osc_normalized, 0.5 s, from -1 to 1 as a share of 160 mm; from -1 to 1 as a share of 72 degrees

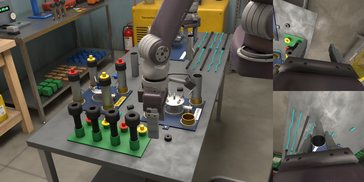R 400 -412 187, 0 -1 -100, 80 60 0, 42. L 304 471 231, 0 0 -100, -11 99 0, 74. Base. Camera 102 1049 681, 36 -80 -48, -92 -38 -6

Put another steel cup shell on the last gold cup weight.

[-0.088, 0.397, 0.124, 0.001, -0.001, 0.283, 0.22, 0.002, 0.001, -0.001, 0.000, 0.000, 0.000, -0.58, 0.000, 0.000, 0.000]
